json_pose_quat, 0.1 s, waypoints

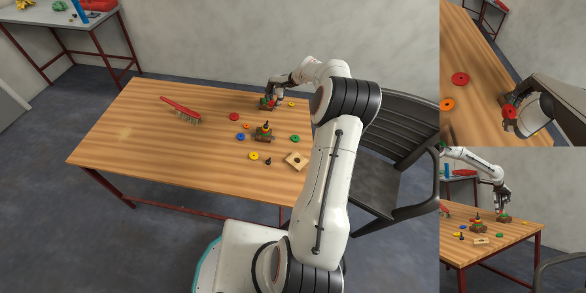R 832 49 103, 0 0 -100, 87 50 0, 38, tips 21 35 177, 34 93 178, 9 94 178, -14 58 81, -31 59 74. Base. Head 12 54. Camera 14 171 772, 57 12 -81, 20 -98 0
{"arm": {"position": [0.832, 0.049, 0.103], "rotation": [0.000, -0.500, -0.866, 0.001], "gripper": 0.038, "thumb": [0.021, 0.035, 0.177], "index": [0.034, 0.093, 0.178], "middle": [0.009, 0.094, 0.178], "ring": [-0.014, 0.058, 0.081], "little": [-0.031, 0.059, 0.074]}, "base": [0.000, 0.000, 0.000], "head": [0.203, 0.948]}

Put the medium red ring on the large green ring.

{"arm": {"position": [0.858, 0.056, 0.115], "rotation": [-0.002, -0.503, -0.864, -0.005], "gripper": 0.023, "thumb": [0.022, 0.046, 0.175], "index": [0.033, 0.088, 0.177], "middle": [0.009, 0.091, 0.177], "ring": [-0.014, 0.059, 0.080], "little": [-0.030, 0.058, 0.074]}}
